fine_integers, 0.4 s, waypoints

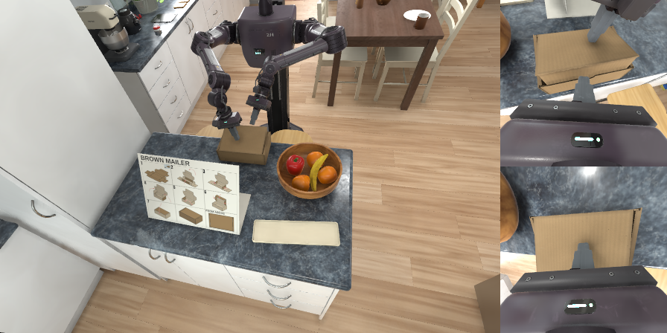R 672 -41 1009, 13 28 -95, 3 -96 -28, 0. L 562 10 1007, 72 -24 -65, -30 -95 1, 0. Base. Camera 1468 332 1885, -57 -24 -79, -23 96 -13
67167,-4060,100926,-28498,-212,-1927,0,56209,1042,100718,27041,-4079,12384,0,0,0,0

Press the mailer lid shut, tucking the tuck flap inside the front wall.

66813,-4097,99204,-28546,-209,-1864,0,55466,2627,102343,26827,-1186,10981,49,2,-7,0
